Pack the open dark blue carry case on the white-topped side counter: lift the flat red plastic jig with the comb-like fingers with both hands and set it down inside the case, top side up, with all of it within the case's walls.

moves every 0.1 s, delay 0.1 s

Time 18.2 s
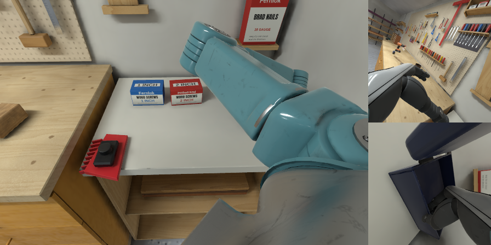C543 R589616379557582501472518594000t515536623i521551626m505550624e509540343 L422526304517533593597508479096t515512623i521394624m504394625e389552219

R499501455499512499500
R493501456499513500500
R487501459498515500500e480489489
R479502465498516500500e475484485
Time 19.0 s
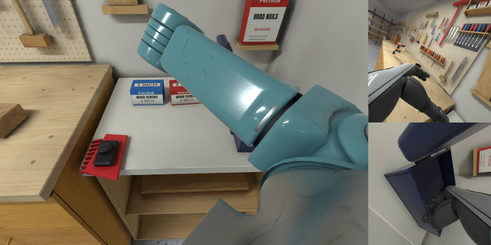C543 R572616353552582477514519597000t514535623i521550625m506550624e490528330 L422525304517533593597508479096t515512623i521394624m504394625e389551219

R457501496499518501500e490465480
R456501499500518501500
R456501501500518501500t506538479i497472483m499488493
R457501503500517501500
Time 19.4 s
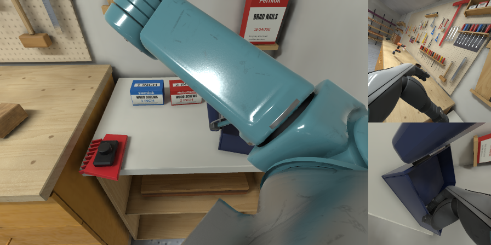C543 R554616351544582464539519590000t514535624i521550625m506550624e486516322 L422525304517533593597508479096t515512623i521394624m504394625e389551219

R457501504500517501500e505481495
R457501505500517500500e504487497
R457500505500517500500e495498493
R457501505500518501500e488506490
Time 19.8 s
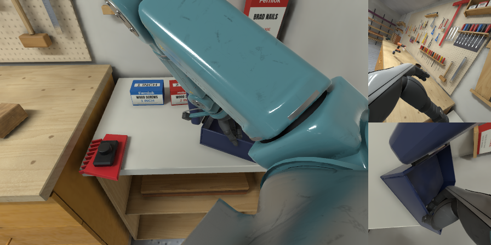C543 R536616352535582455559519579000t514535624i521550625m508551624e485512319 L422525304517533593597508479096t515512623i521394624m504394625e389551219

R457501503500518501500t507538479e488509491
R457501503500517501500e490511494
R458501502500516501500e491512495
R458501502500516501500t508538479i497473484m497486492e493512497
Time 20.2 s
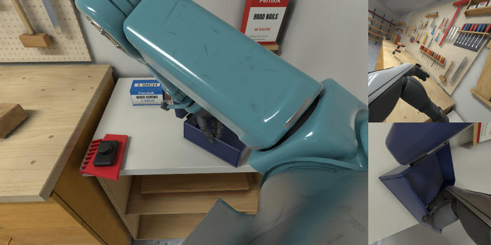C543 R519616353523582448576519563000t514535624i521550625m508551624e480516316 L422525304517533593597508479096t515512623i521394624m504394625e389551219

R458501501500516501500e494513499
R457501501500515501500
R458501500500515500500
R458501499500515501500
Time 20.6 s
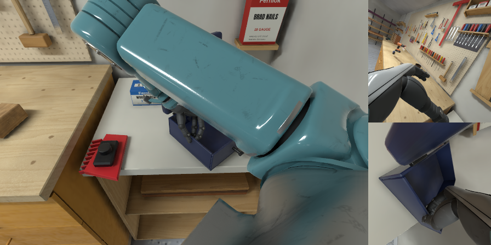C543 R501616353511582444587518545001t514535624i521550625m504551624e478522315 L422526304517533593597508479096t515512623i521394624m504394625e389552219

R458501498500514501500
R458501497500513501500
R458501496500513501500
R458501494500512500500
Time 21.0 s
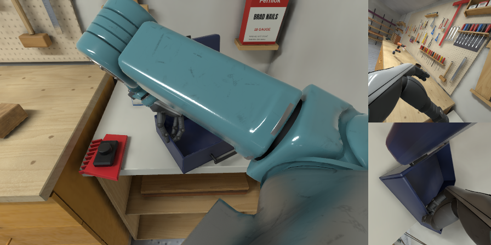C543 R483616353501583444594519529001t514535624i521550625m504551624e477528316 L422526304517533593597508479096t515512623i521394624m504394625e389552219

R458501493499511500500
R460501493500510501500
R463501493500509501500
R468501492500507501500
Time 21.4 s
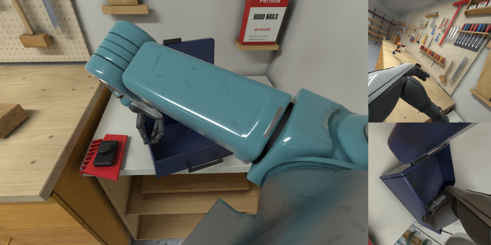C543 R467617350494582444597518516000t515535624i521550625m504551624e477536318 L422526304517533593597508479096t515512623i521394624m504394625e389552219

R474501493500506501500
R479501494
R485500495500503501500
R490500496
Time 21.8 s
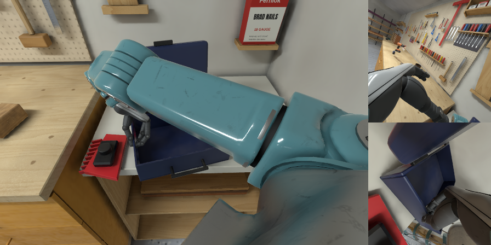C543 R459616348491583444598519511000t515535624i521550625m504551624e477541318 L422526304517533593597508479096t515512623i521394624m504394625e389552219

Rt509538479
hold
hold
hold
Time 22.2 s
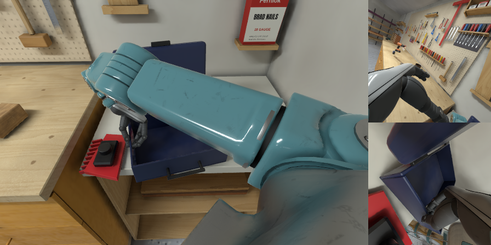C543 R457617347490583444598519510000t515535624i521550625m504551624e478542318 L422526304517533593597508479096t515512623i521394624m504394625e389552219

Rt505523491i498484493m501492496
Rt500502500i500499500m500499500
R500501501t500499500i500501500m500501500
Rt500499500i499502500m499502500
R500501500t501499499i500502499m500503499
Rt501499499i500503499m500503500
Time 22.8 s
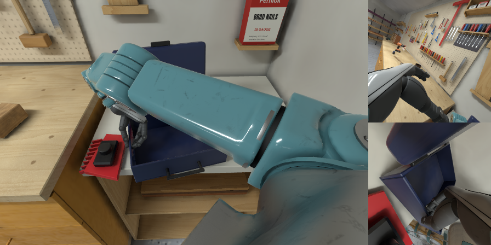C543 R457617348489582444598519510005t514532624i521552626m504552624e478542319 L422526304517533593597508479096t515512623i521394624m504394625e389552219

Rt501494499i500514500m500510500
Rt500494500i500512500m500510501
Rt500497501
Rt500501501
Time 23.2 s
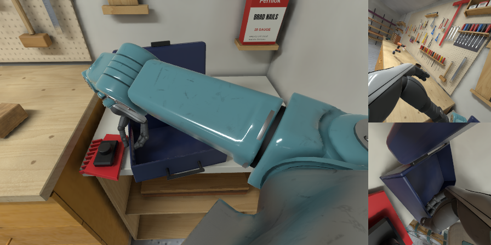C543 R457617347489582444598519510021t515527623i521563625m504562625e478542319 L422526304517533593597508479096t515512623i521394624m504394625e389552219

R500498500t500503501 L500503501t500496501i500505501m500505500
R500494500 L501510504498501499500t500490501i500510501m500511500
R500487500 L502521509495503499500t500490501i500507501m500512500
R500479500 L504533514492505498500t500494500i500505500m500505500
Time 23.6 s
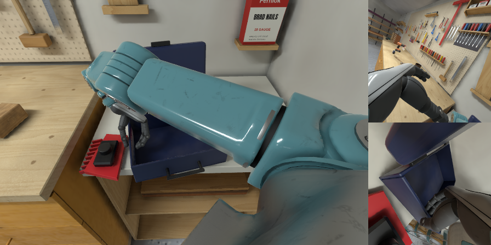C543 R457615347489582444598519510020t515529625i521564625m504564625e477539318 L422529305518535592597507478088t515505624i521402626m504401625e389554219

R498473499501501500500 L505543518489506498500t500499500i500501500e504515501
R495470497502504499500 L506551522486506498500t500490501i500507501m500503500e505514503
R489474492505509498500t500495500i500505501m500506501 L506553523484506498500t500498500i500501500m500502500e507512507
R481486487510517498500t500489500i500510501m500511501 L506548522484505499500t500494500i500503500m500502500e508507511
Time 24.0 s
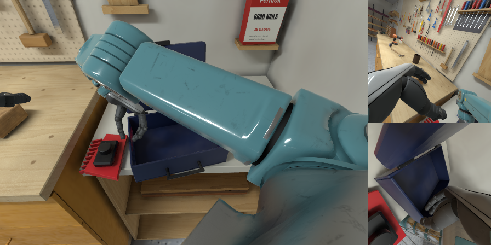C543 R456603347487584447598518506020t515529625i521565625m504564625e476530314 L425549313527550582595499469076t515498625i521407626m504406625e392560221

R478496485512524497500t500485499i500515500m500516500 L506539517485503500500t500503499i500499499
R480502487511528496500t500482500i500517500m500517500 L505527512489501501500
R484505491509529496500t500482500i500518500m500518500 L504518509492500502500
R488504494508530497500t500485500i500514500m500514500 L503514507494500502500
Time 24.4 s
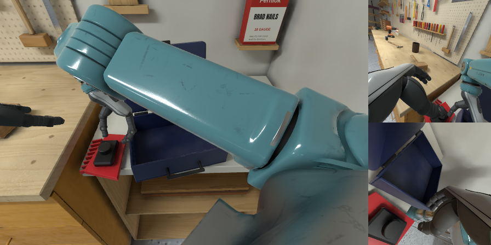C543 R447602342476592469595515474056t515512625i521582626m504583626e473528309 L428564320530564570594493466077t515499624i521407625m504407625e395561226

R490502495507530496500 L502511505495499502500
R492501497505530496500 L502511504496498502500
R494501499504530496500t500499500e502495503 L502510504497498503500
R495501501503530495500 L502510505497498502500
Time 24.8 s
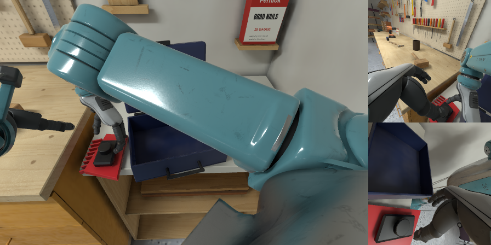C543 R443603341472596489575515436078t515500624i521593626m504594626e473526308 L428570322527570566595494468078t515499624i521407625m504407625e398561229

R496501501502531495500 L502510505498498502500
R496502501501531495500 L502511504498498502500
R497501501501530495500 L502511504498498502500
R497501502500530495500 L502511505499498502500e504500505
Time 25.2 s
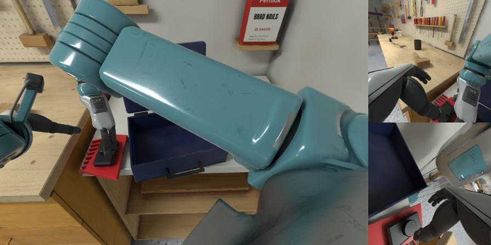C543 R441604342478598504540513409078t515500625i521593626m504594626e473525308 L429574324523573564596496471078t515499624i521407625m504407625e400562232

R497501503499530495500 L502511505499498502500
R496501504498531496500e504496506 L502512505499497502500
R496502504497531496500e504497507 L502513505499497502500
R496502505497530496500e503498506 L502514505500497502500
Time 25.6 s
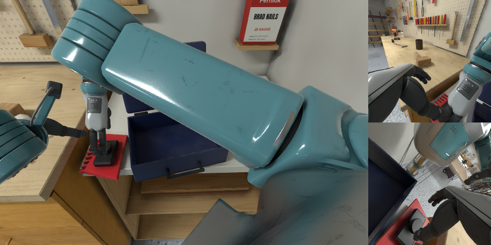C543 R440604343489599510496510401078t515500625i521593626m504594626e475524310 L430579326518575564597498475078t515499624i521407625m504407625e402563234

R496503504496530495500e503498503 L502514505500497502500
R496503505496530496500 L502516505500497501500
R496503506495530497500 L502516506500497501500
R496503506494530497500 L502517507500497502500
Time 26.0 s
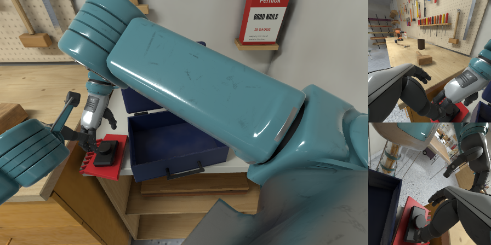C543 R438606345499600507454506412078t515500625i521593626m504594626e476523312 L430586328513575564598500479078t515499624i521407625m504407625e405566236

R495504506494530497500 L503518507500497502500
R494505507494530497500 L503520507500497502500
R495505507493530498500 L502521508501496502500
R495506507492529499500 L503523508501496502500e512507507
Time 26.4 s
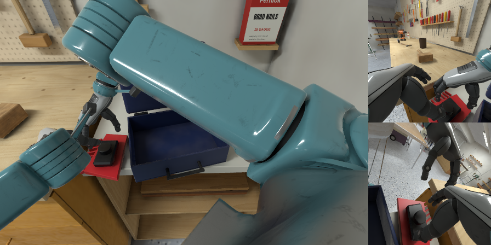C543 R436608348505600497420502441078t515500625i521593626m504594626e476523313 L431594331508576565599503484078t515499624i521407625m504407625e410570239

R494506508492529499500 L503524509501496502500
R494506508492528499500 L503524509501496502500
R495506507493525500500 L503523508501496502500
R496505506494521501500 L502521508501497502500
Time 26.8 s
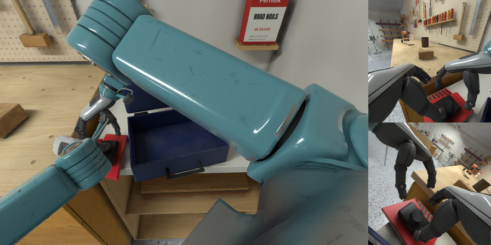C543 R434610350502599483402498479078t515500625i521593626m504594626e477523314 L432604335502575566599507490078t515499624i521407625m504407625e416574241

R496504505496516501500 L502517506501498501500
R497503503497511500500 L501512504500498501500
R498502502498507500500 L500507502
L501503501
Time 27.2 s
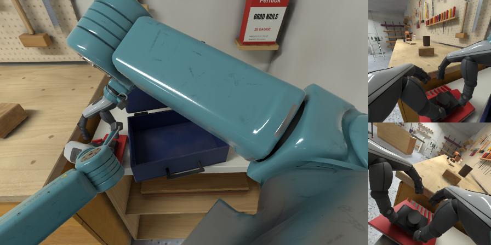C543 R432612352497597477400497501078t515500625i521593626m504594626e476524313 L433611338498575567599509493078t515499624i521407625m504407625e420576243

hold
hold
hold
R501501499501499500500 L500502500501500500500
R502504499501498500500 L501505500
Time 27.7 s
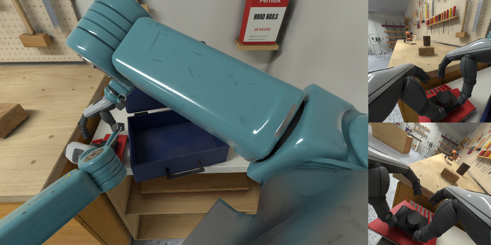C543 R432612352496597477400497503078t515500625i521593626m504594626e476524313 L433611338498574567599509493078t515499624i521407625m504407625e421576243

R503510498502496500500 L503510500502500500500e503503500
R504515498502495499500t500502500i500498500m500498500 L505515501503500500500t500495500i500504500m500503500e505505499
R504519498502496499500t500504500i500496500m500495500 L503520500t500494500i500506500m500505500e506508498
R503521499501497500500t500504500i500496500 L502521500501500500500m500505500
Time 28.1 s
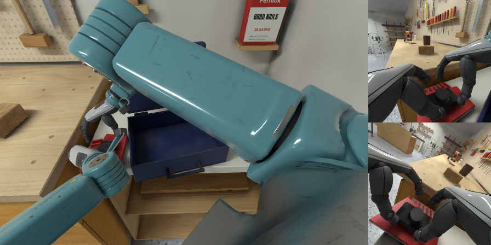C543 R433617351498598479400498497077t515501625i521592626m504593626e476528314 L434617338498572569599509494074t515497624i521409625m504408625e423579242

R501518500t500504500i500496500m500496500 L501518500t500494501i500504501m500502500
R500514500t500504500 L500515500t500499500i500501500m500502500
R500510500501500500500t501518499i499489500m500494499 L500510500m500501500e506510496
R500506500t500502500i500499500m500499500 L500506500e505510496
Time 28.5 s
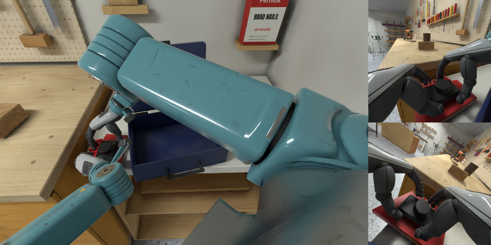C543 R434624351498598480400497495067t515506625i521588626m504588626e476532315 L434624338498572569599509494064t515492624i521413626m504412625e425582241

Rt500497500
Rt500493500i500504500 L500501500
Rt500496500i500502500
Rt500504500i500496500m500495500 Lt500494500i500506500m500505500
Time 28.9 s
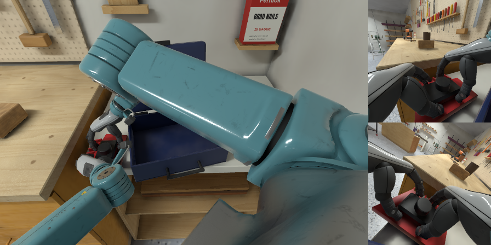C543 R434625351498598481400497495066t515507625i521587626m504587626e476533315 L434625338498572569599509494066t515493624i521413625m504412625e426584240

Rt500505500i500496500
Ri500496500m500495500 Lt500494500i500506500m500505500
Rt500504500i500496500m500499500 Lt499500500i500499500m500505500
Rt500499500i500496500 Li500499500m500505500
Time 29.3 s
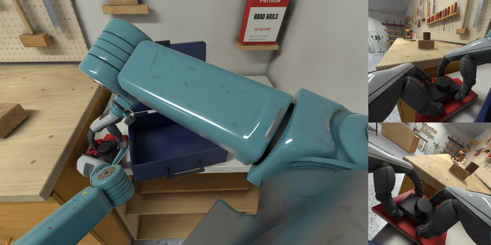C543 R434625351498598481400497495058t515510625i521584626m504583626e476533315 L434625338498572569599509494058t515490624i521416625m504417625e426584241

Ri500500499m500499500 Li500501500m499500500
Rt501516498i500491499m500493498 Lt501482499i500512500m500504499
Rt502534493i499480497m500488497 Lt502465493i499522497m500510497
Rt503545487i499472494m500484496 Lt504454487i499529494m501515496
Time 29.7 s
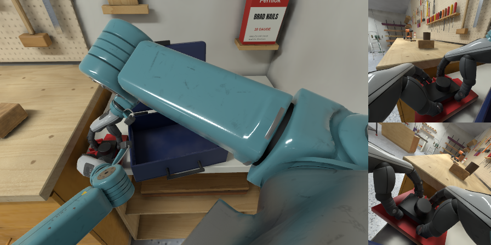C543 R434625351498598481400497495055t516512624i521581625m504581625e476533315 L434625338498572569599509494055t515488624i521418626m504419625e426584240

R500500500
Rt504544486i500470493m500482496 Lt504456486i500531493m500517496
R500500500 Lm500517496
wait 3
R500496500 L500495500
R500490500 L500489500
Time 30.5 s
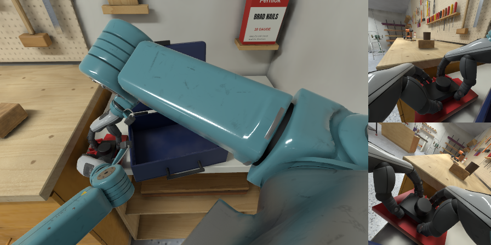C543 R434624351499598480400497495053t516513624i521581625m504581625e476532315 L434624338498572569599509494053t516487624i522418626m504419625e426583240

R500481500 L500481500
R500473500 L500473500501500500500
R500464500 L500464500e491487504
R501458499 L501458499e490483506
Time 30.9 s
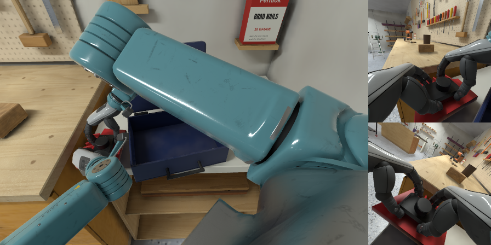C543 R434616352498598481400497495053t516513624i521581625m504581625e476527314 L434615338498572570599509494053t516487624i522418626m504419625e424582241

R507456498500502500500 L506456498500502500500e488477507
R517459496500505500500e506463486 L514459496500505500500e487475507
R530471494499511500500e508464486 L524471494500511501500e490483503
R541485492499515499500e508469486 L533486493500515501500e493494499
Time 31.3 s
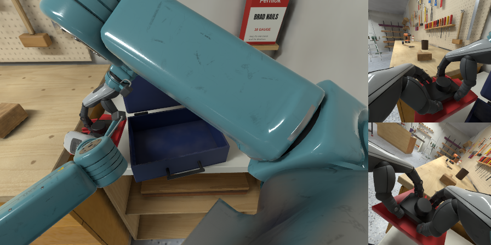C543 R441597350496598481400497504053t516513624i522581625m504581625e478510307 L440597337504572570599509486053t515487624i522418626m504419625e418571244

R545495494500517499500e509475490 L535495495500518500500e496499498
R544499497500518500500e510480495 L533499499500519500500e496499498
R541500500500519500500e511483499 L530500503500519500500e497498499
R538500502500519499500e513484502 L528500506500519500500e498497500
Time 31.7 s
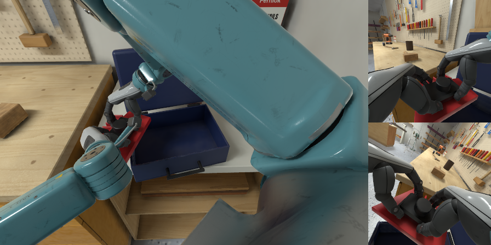C543 R460596349491598483405496530053t516513624i522581625m504581625e482500304 L455596336522572566591509460053t515487624i522418626m504419625e416571243

R535500504499518499500e514485505 L526499508500519500500e498496501
R533500505499518499500e515487507 L524499510500519500500e499494502
R531500507500519499500e516487508 L522500513500519500500e500493503
R529500508500519500500e517488508 L520500515500519500500e501492504
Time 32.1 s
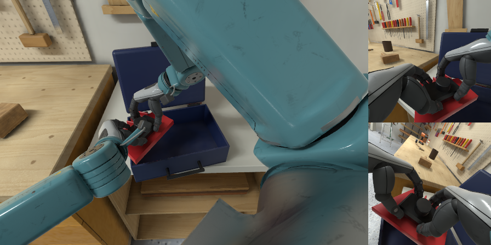C543 R474596351487598485417497556053t516513624i521581625m504581625e489494307 L466596340539572557576509436053t515487624i522418626m504419625e416568244

R527500509500518500500e517490509 L519499516501519500500e503491506
R525501511500518499500e517491509 L518500518501519500500e505489508
R524503512500519499500e515494510 L517503520500519500500e510491510
R522508512499518500500e511500512 L516508521500519500500e514493511
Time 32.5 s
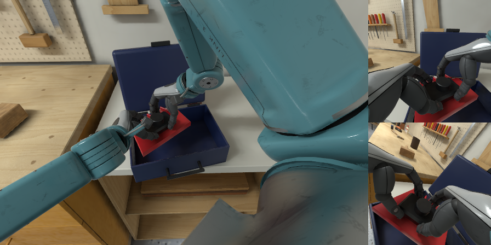C543 R485597356483598490436497576053t515513624i521581625m504581625e496491311 L475597347554572544555509417053t515487624i522418625m504419625e418564247

R518519511500516500500t503545486e501513516 L514518519501516500500
R514530510500513499500e490526518 L511529516501512500500
R507535506500507499500e482535517 L506534510501507500500e519513505
R502536502e479539513 L501534504e516523499
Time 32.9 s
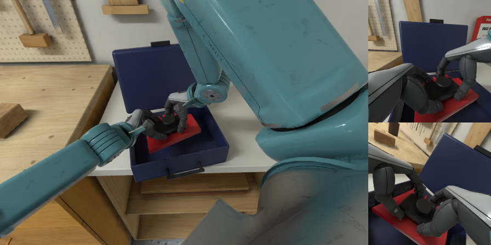C543 R491608360482598493451497587053t515513624i521581625m504581625e493500318 L480608353561572533539509408053t515487624i522418626m504419625e426565251

R500533499e481538510 L500532500e514525496
R499528499e485533507 L500527499e512519497
R499523500e489527505 L500522500e510511498
R499519500e492522503 L500518500e508507500
